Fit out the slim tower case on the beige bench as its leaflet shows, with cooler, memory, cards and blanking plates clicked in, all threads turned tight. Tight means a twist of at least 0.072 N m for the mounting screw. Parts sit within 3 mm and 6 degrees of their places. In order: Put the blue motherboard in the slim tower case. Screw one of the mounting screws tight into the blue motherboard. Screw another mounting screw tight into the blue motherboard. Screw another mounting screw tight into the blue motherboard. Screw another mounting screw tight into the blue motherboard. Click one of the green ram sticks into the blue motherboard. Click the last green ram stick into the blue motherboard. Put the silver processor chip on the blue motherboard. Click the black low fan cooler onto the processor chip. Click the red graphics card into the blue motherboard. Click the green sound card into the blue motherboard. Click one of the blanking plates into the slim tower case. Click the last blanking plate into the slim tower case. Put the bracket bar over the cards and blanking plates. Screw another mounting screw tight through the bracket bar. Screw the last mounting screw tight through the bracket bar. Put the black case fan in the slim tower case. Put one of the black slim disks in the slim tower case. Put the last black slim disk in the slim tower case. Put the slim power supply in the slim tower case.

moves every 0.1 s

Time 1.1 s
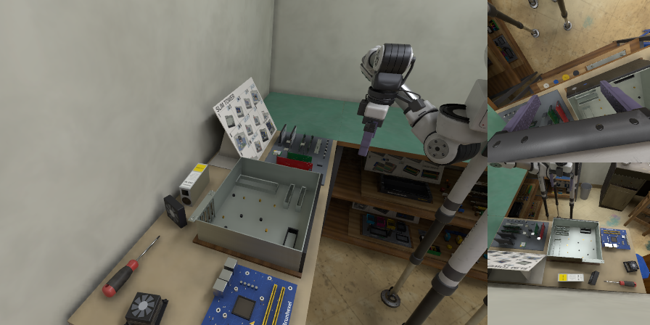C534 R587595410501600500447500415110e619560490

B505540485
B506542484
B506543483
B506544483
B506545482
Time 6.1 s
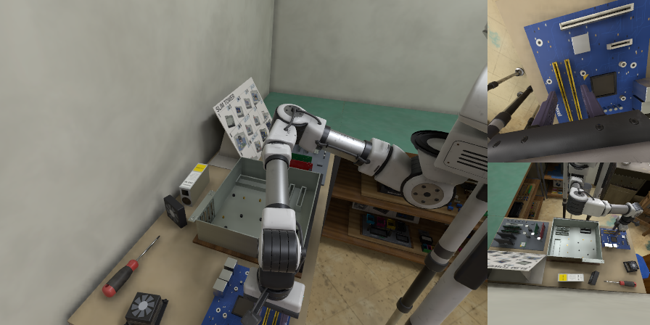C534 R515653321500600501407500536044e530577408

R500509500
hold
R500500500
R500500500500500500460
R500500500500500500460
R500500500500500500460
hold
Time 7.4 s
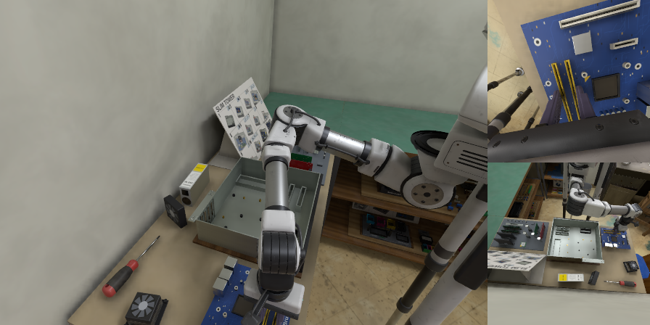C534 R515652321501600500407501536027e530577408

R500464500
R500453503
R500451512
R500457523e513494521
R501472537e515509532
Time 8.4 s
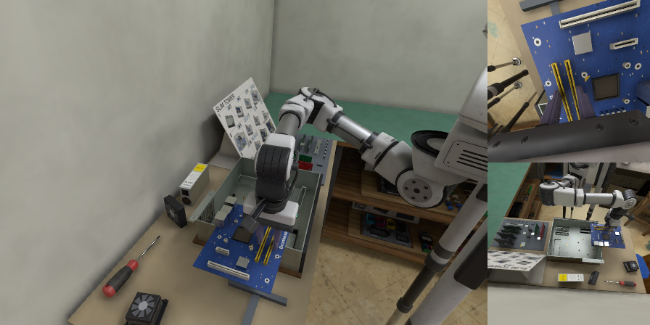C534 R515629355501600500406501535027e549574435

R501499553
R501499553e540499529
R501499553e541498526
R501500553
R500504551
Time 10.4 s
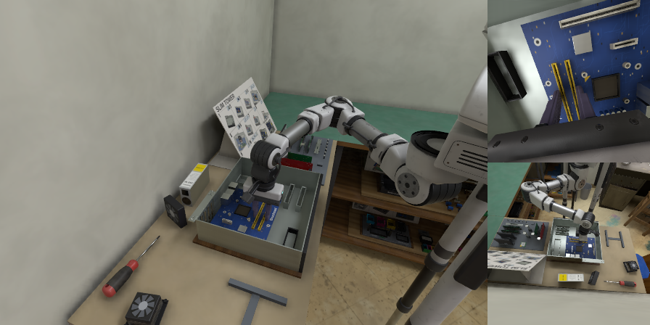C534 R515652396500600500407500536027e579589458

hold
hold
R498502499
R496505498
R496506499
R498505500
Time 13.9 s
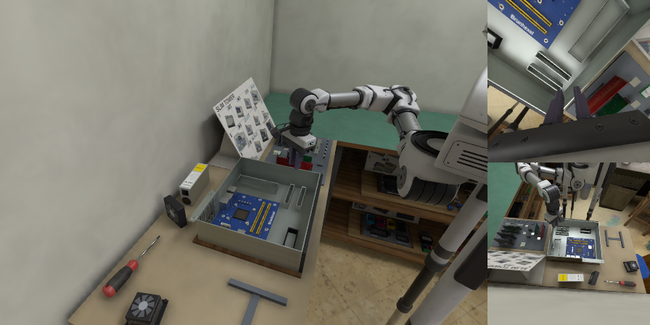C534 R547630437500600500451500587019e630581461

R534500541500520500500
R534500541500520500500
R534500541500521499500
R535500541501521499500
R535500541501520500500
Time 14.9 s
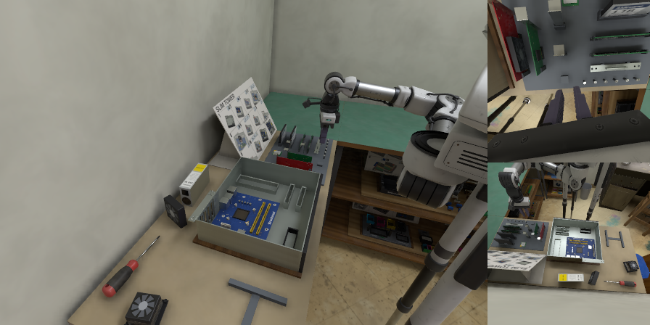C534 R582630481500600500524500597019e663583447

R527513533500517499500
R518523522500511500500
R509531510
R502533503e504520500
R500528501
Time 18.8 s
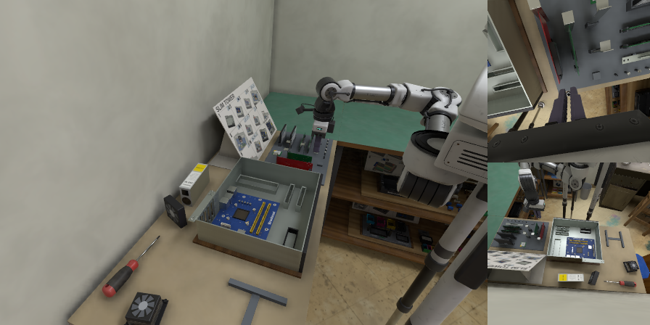C534 R567628455500600501536499593008e658579449

R468501455
R468501456
R468500456
R468500456
R469500455
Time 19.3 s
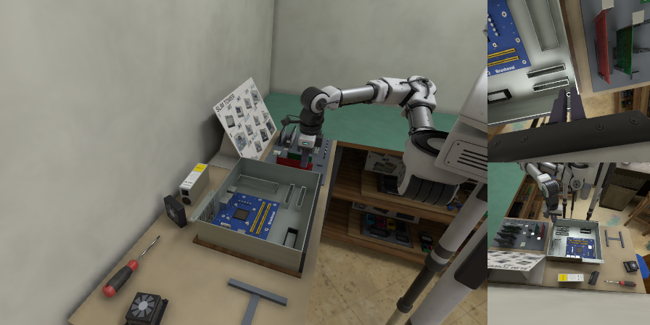C534 R551629431501600501536499593008e640572456

R469500455
R468500455
R468500455e445492506
R468500456e441506507
R469500456e440507503
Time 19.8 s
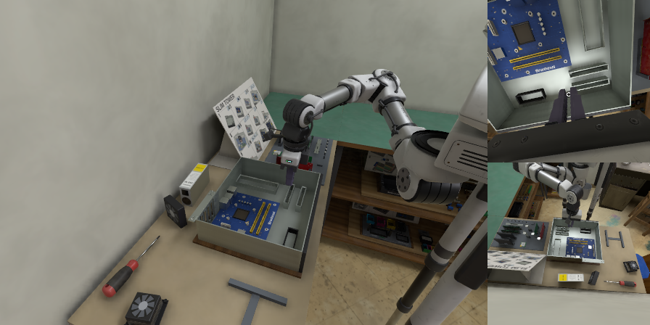C534 R535628408501600501536499593008e611568459

R469500455e441497495
R469499455e439502492
R468499455e438510490
R468501456e441507485
R469505457
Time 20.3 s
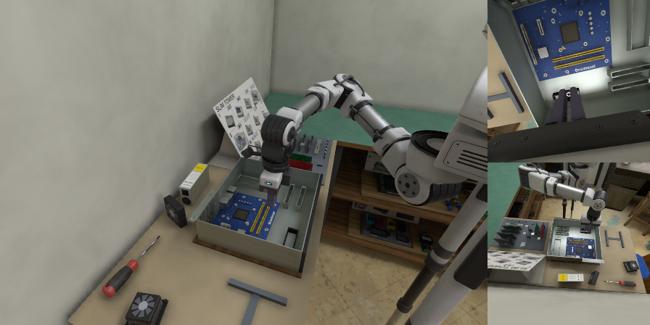C534 R519629384501600501536499593008e579570454

R472510459
R479520470
R487529482
R494535492
R498537497
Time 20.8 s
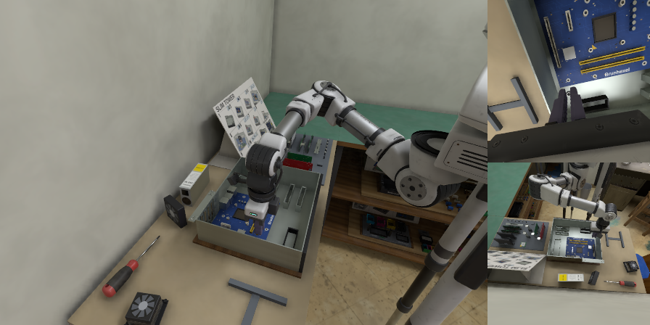C534 R511642372501600501536499593008e562573446

R500534499
R500529500
R500517501
hold
hold
hold
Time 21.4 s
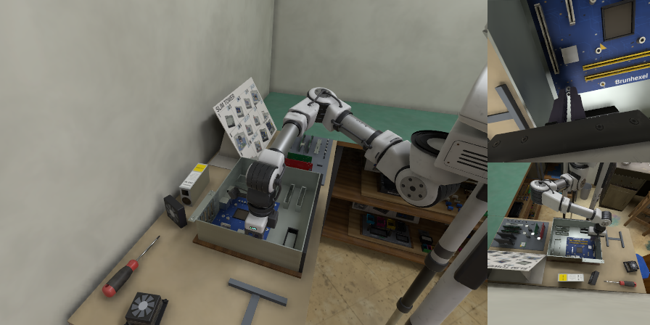C534 R511652372500600501536499593008e560578446

hold
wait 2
R499504500
R499508500
R499509500
R500507500
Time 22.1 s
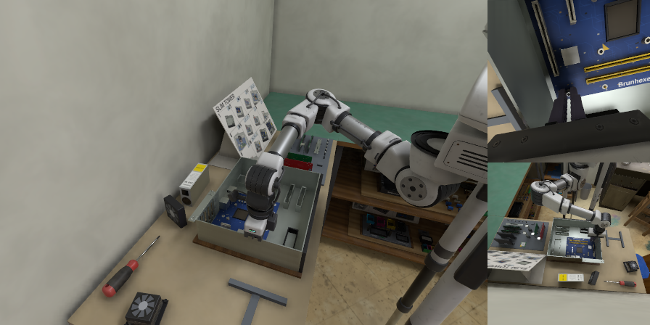C534 R511655372500600501536499593008e559579446

hold
R500501500
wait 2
R500501500499500499510
R500501500499500499504
hold
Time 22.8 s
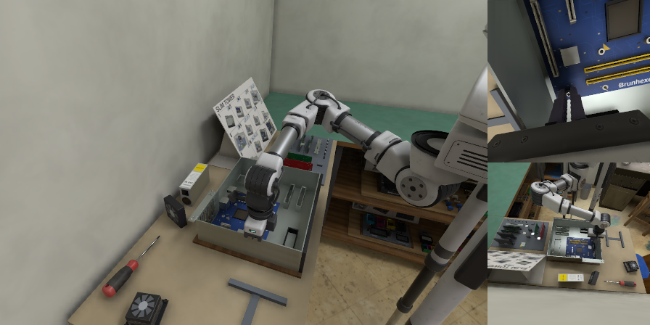C534 R511655372501600500536499593008e560580446

hold
hold
hold
R497500500
R492500499
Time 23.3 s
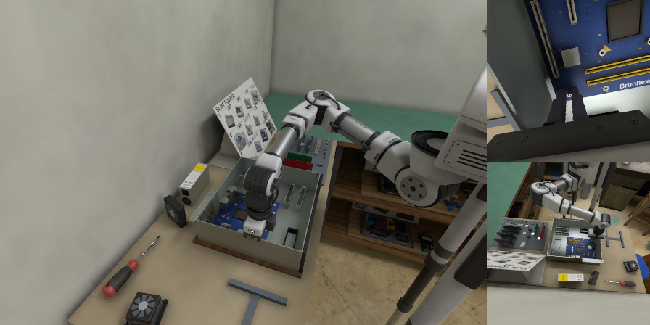C534 R510655372501600500536500593012e559580446

R495500497
R507500493
R514500494
R512499501
R501499507
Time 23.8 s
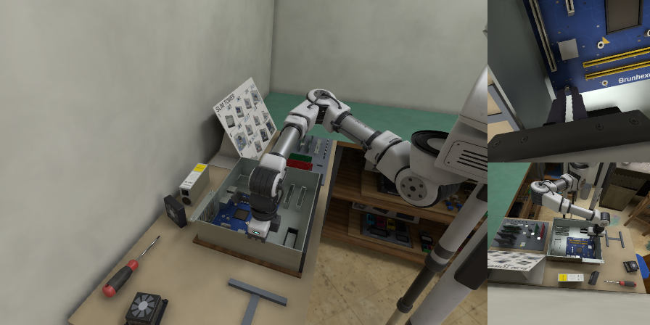C534 R514655372501600500536500593013e560579446

R489500510
R484501507501500500500
R488501499
R499500492
R511500490
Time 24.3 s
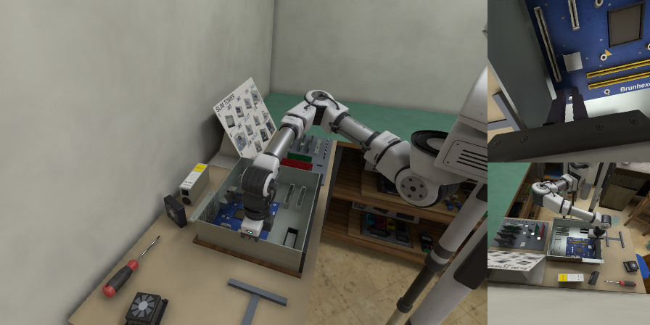C534 R510656372501600501536498593013e558580445

R516500493
R512500501
R502500507499500500500
R489499510
R484500507e497507500
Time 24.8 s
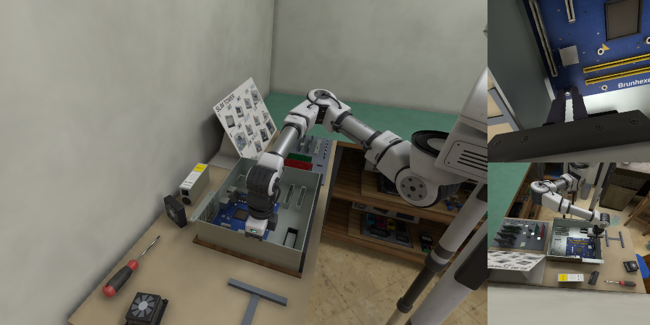C534 R511655373501600500535500594012e560579446

R488500499e492505496
R499500492
R511500490
R515500493
R512499501
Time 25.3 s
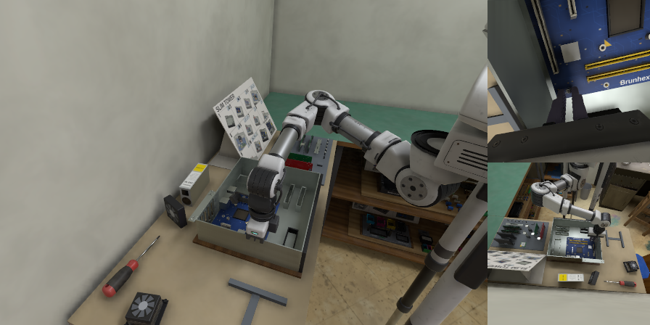C534 R513655371501600501535499593012e559580446

R502499507
R489500510
R484500507
R488501499
R498501493
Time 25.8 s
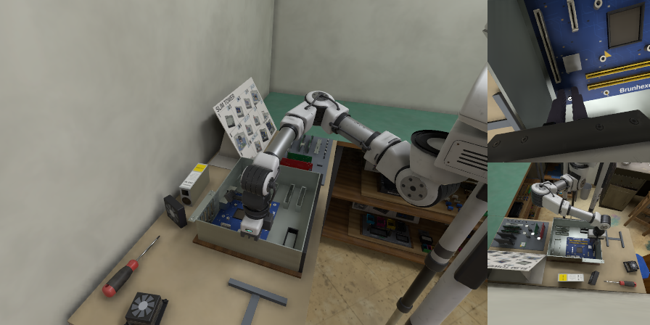C534 R509656373501600500535499593013e559581446

R511500490
R516500493
R513499500
R502499507
R489500511
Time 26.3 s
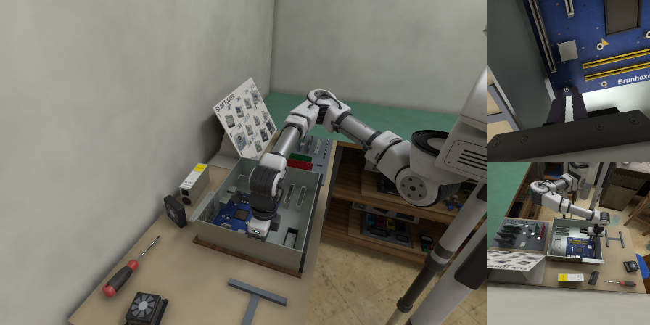C534 R513655372501600500535500594013e560580447

R484501507
R488501499
R499500492
R511500490
R516500493
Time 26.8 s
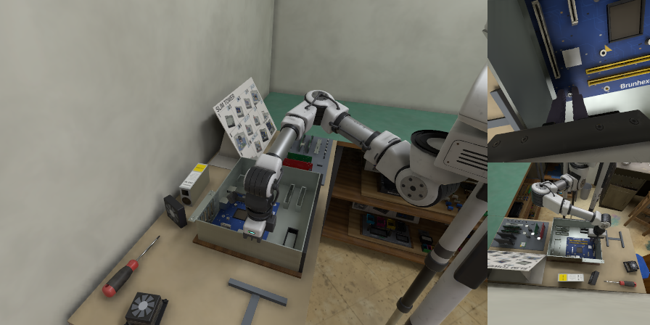C534 R512656372501600501536499593012e559580446

R512499501
R502500507
R489500510
R487500507
R496500501
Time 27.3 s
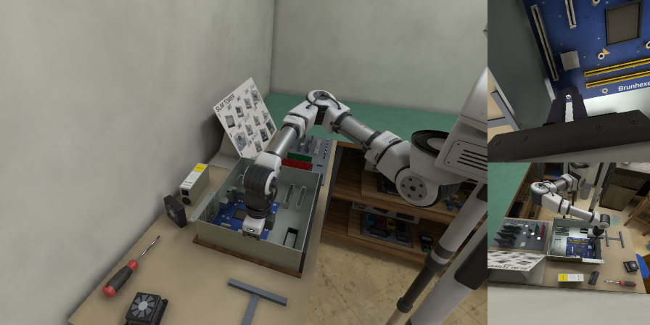C534 R510655373501600500535500594012e560580446

R503500497
R503500497
hold
hold
hold
R495500499
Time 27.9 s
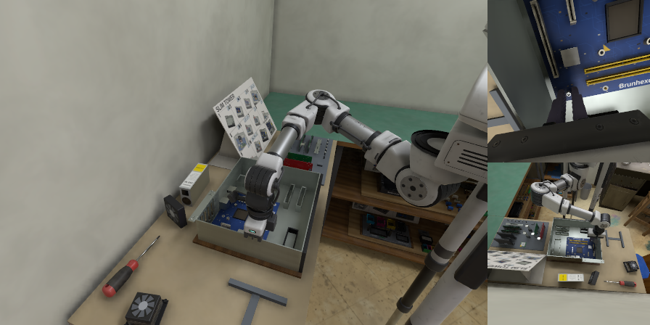C534 R511655372501600500535499593012e559580446

R492501497
R501501495
R512500492
R514500497
R508500504
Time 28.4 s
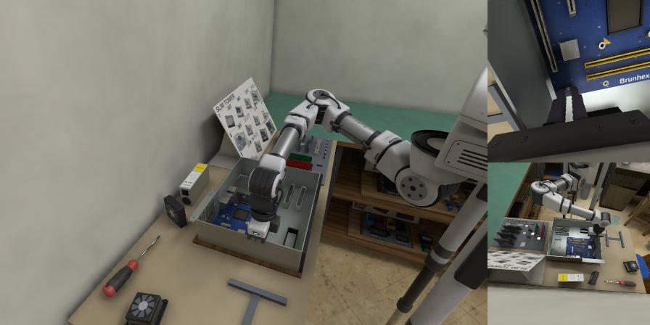C534 R514655372501600501535499594012e559579446

R495500509
R485500509
R485500503
R492500495
R505500491
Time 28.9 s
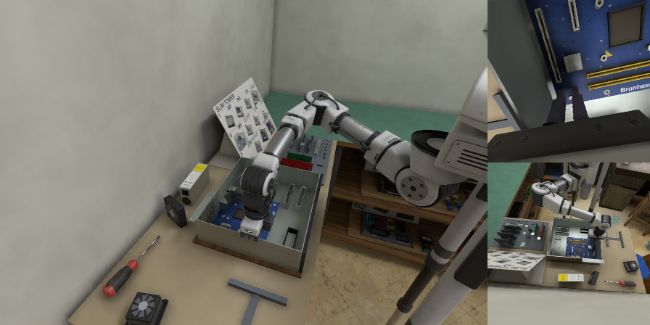C534 R509656373501600501536499593013e558580445

R515500491
R515500496
R508500504
R495500509
R485500509
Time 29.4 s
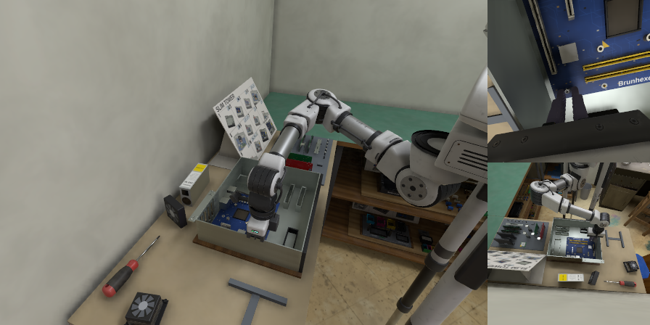C534 R512655373501600500535500594013e560579447

R486500503
R493500495
R505500490
R514500491e501501501
R514500497
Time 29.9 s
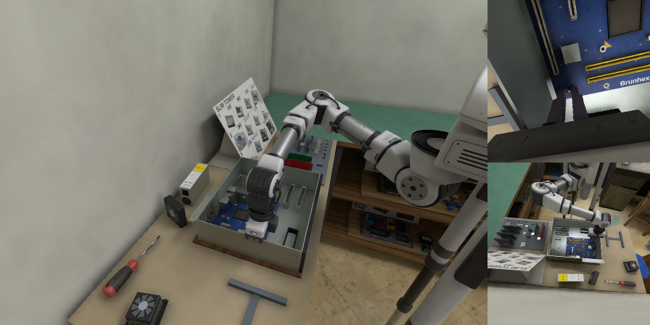C534 R513656371501600501536499593012e559580446

R507500505
R495500509
R485500509
R485500504
R492500496
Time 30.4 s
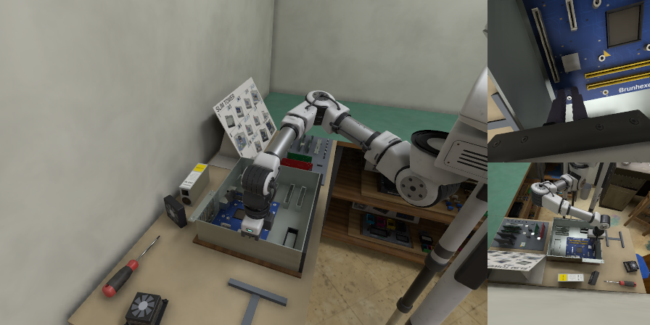C534 R509656373501600500535500594012e559581446

R505500490
R514500491
R515500496
R508500504
R495500510
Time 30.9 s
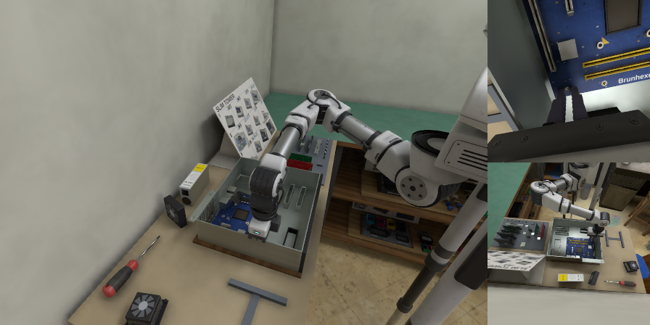C534 R513655372501600500535500594013e560580447

R485500509
R486500503
R492500495
R505500490
R514500491
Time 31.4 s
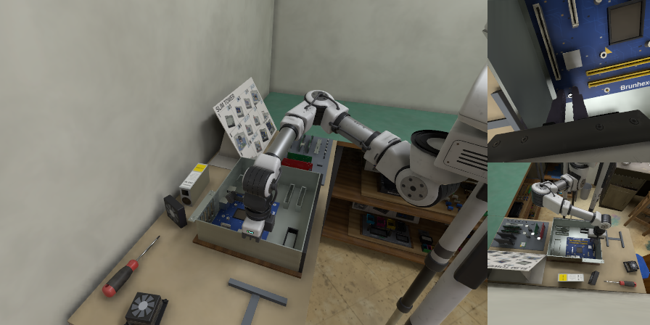C534 R510656372501600501536499593013e558580445

R514500497
R508500504
R495500509
R486500509
R491500504
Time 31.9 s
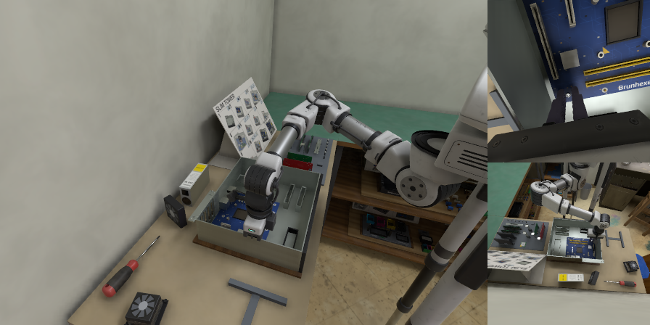C534 R511655373501600500535500594012e560580446

R502501497
R505500496
hold
hold
hold
hold
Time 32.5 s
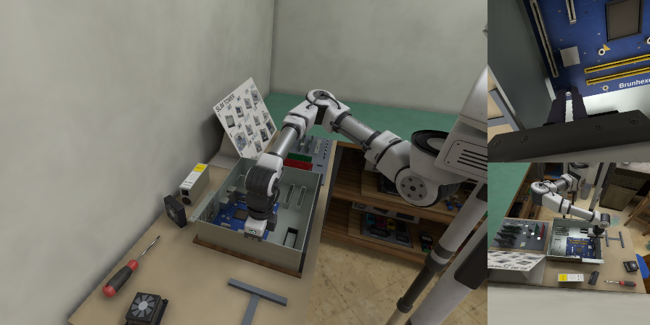C534 R511655372501600500535499593012e560580446

R499501500500497501500
R499501500500483501500
R500500500500468500500
R500500500500460500500
R500500500500461500500
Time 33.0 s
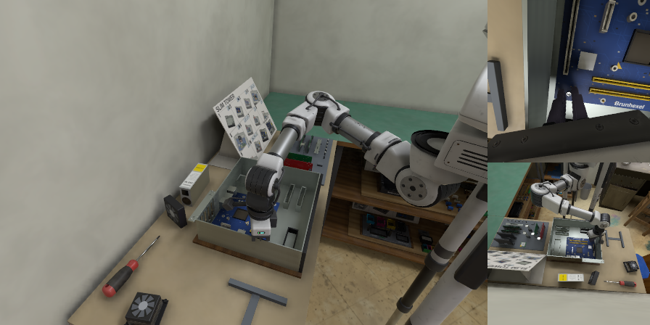C534 R511656372500600500490500600012e560581446

R500500500500475500500e499507500
hold
hold
R500500500500500500488
hold
hold
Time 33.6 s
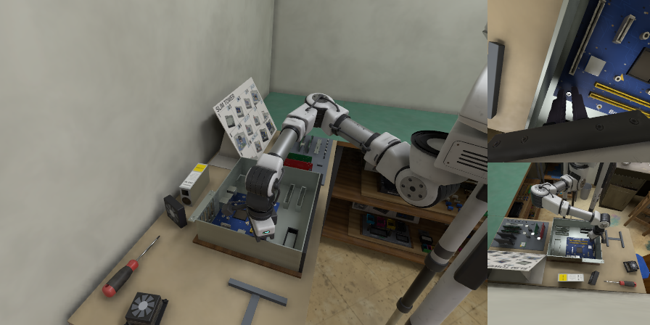C534 R511656372500600500475500597010e560583447

hold
hold
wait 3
R500500500500505500500
R500500500500511500500
R500500500500513500500
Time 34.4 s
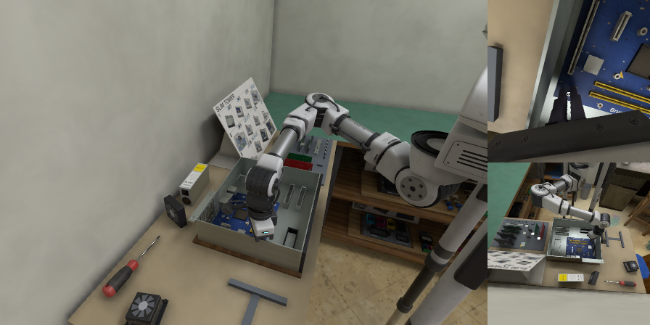C534 R511656372500600500483500598008e560582447

R500500500500513500500
R500500500500513500500
R500500500500512500500
R500500500500509500500
R500500500500507500500
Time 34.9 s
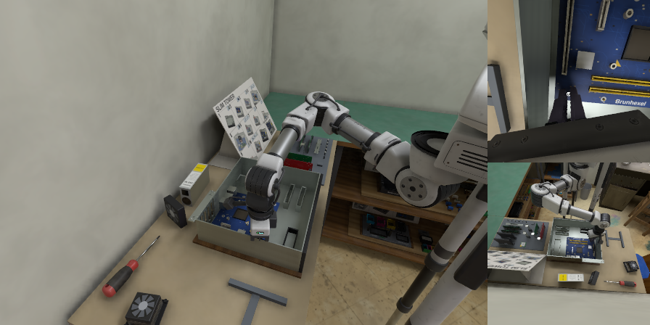C534 R511656372500600500503500600008e560581446

R500500500500505500500
R500500500500504500500
R500500500500504500500
R500500500500505500500
R500500500500508500500
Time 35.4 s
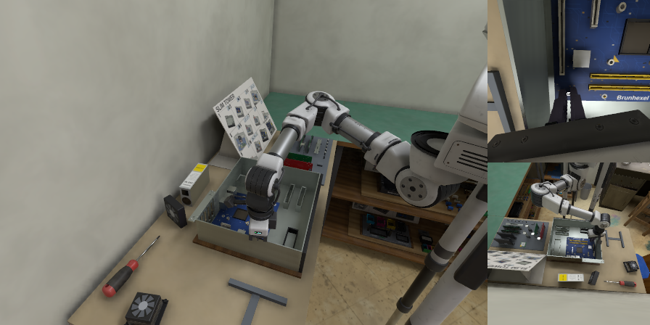C534 R511656372500600500512499599008e560581446

R500500500500511500500
R500500500500513500500
R500500500500513500500
R500500500500510500500
R500500500500506500500
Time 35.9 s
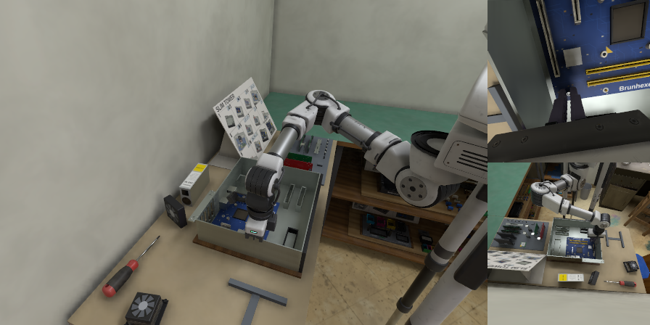C534 R511656372500600501532499595008e560580446

R500500500500504500500
R500500500500504500500
R500500499500505500500
R500500499500505500500
R500500500500505500500
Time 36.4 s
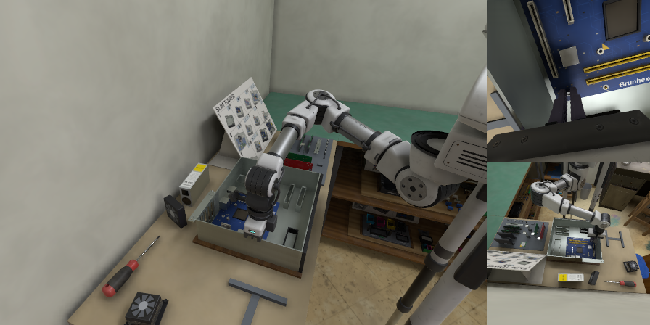C534 R511656372500600501539499592008e559580446

R500500500500504500500
R500500500500499500500
hold
hold
hold
hold
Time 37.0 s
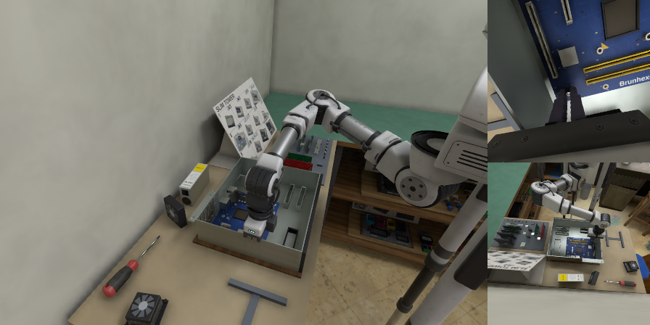C534 R511656372500600501540499592008e559580446

R500500500500506500500
R500500500500513500500
R500500500500516500500
R500500500500516500500
R500500500500516500500
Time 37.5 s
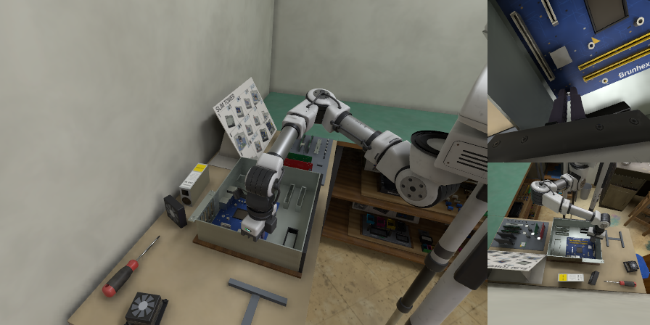C534 R511656372501600501557499582008e560579446

R500500500500516500500
R500500500500515500500
R500500500500515500500
R500500500500516500500
R500500500500515500500
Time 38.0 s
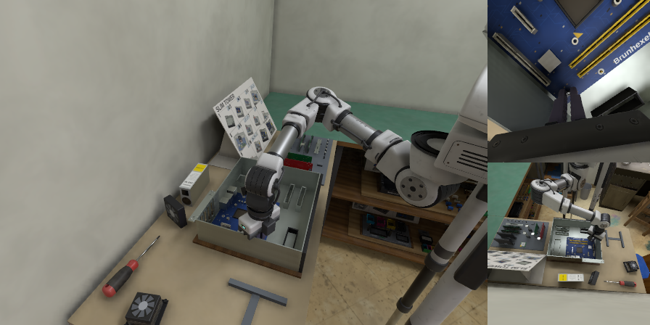C534 R511656372501600501578499563008e560577445

R500500500500509500500
hold
hold
R500500500500500500510
R500500500500500500504
hold
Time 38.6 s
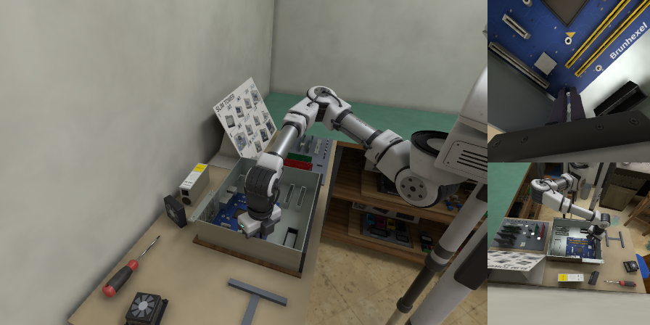C534 R511656372501600501583499556010e560577445

hold
hold
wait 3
R500488500
R500474500
R501460501
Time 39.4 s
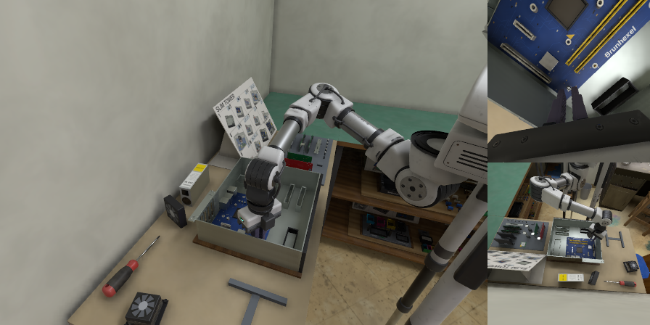C534 R511648372501600501583499556012e561574445

R503453503500500500507
R509454513500498500500e523483508
R517462525500496500500e531500518
R525478536500495500500e539517526
R529492543500494499500e547519527
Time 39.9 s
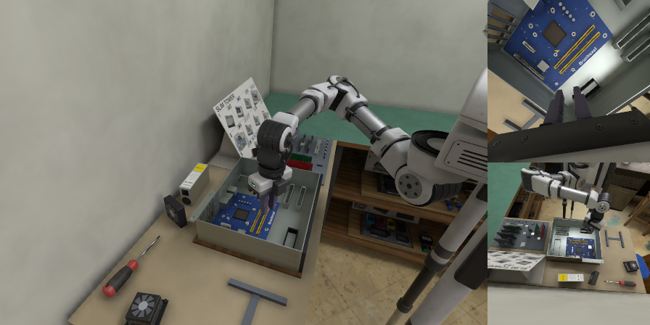C534 R519630384500600500579500561019e574571452

R531499545500493499500e553516524
R531500546500493500500e557509518
R532501546500494500500e560503512
R531500545500494499500e559505509
R531500545501493499500e557511506
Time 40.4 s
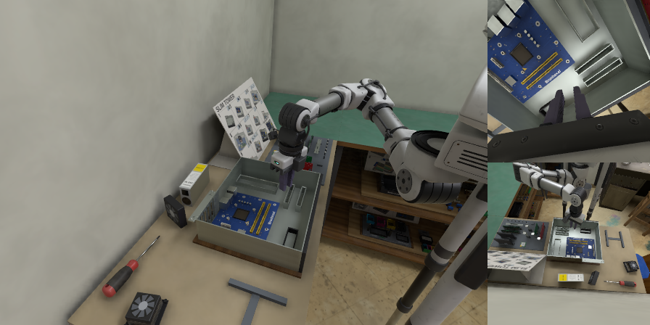C534 R535630408500600500571500570019e604576462

R531501545501493500500
R531501545500494500500
R532500545500494499500
R531500545500494499500
R531500545501493500500
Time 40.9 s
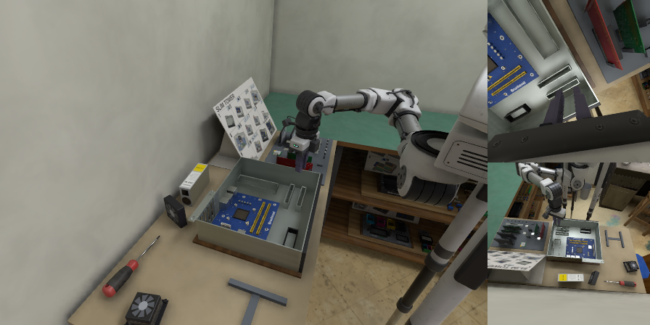C534 R551630432500600499563501578019e633584461

R531500545501493500500e544507486
R531500545500494499500e542493482
R531500545500494499500e538487480
R531500545501493500500
R531499545501493500500
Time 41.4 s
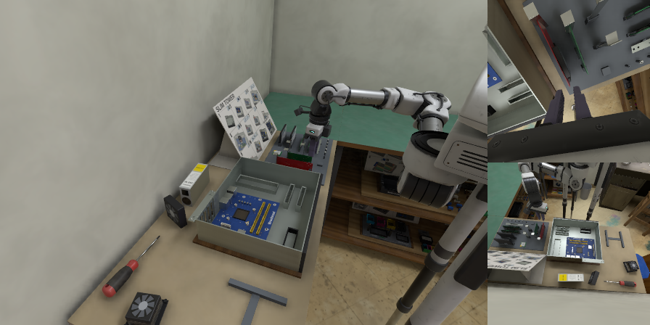C534 R566630456500600499552501585019e654583453

R531500545500494500500
R531500544500494500500e518498487
R531500544500493500500e515490487
R531499545501493499500e512494490
R531501545501493500500e508502494
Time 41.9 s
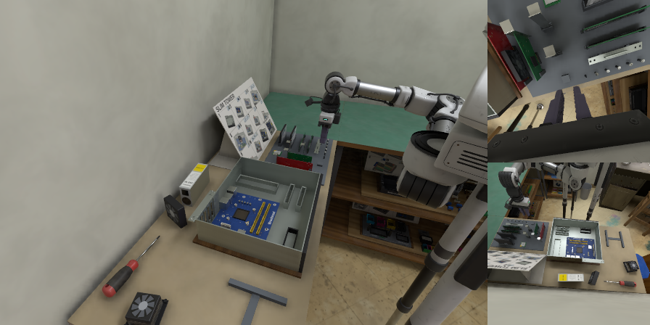C534 R582630480500600499542501591019e664583446

R529506542501494500500
R526512537501494500500
R517523524
R508532512
R502533504
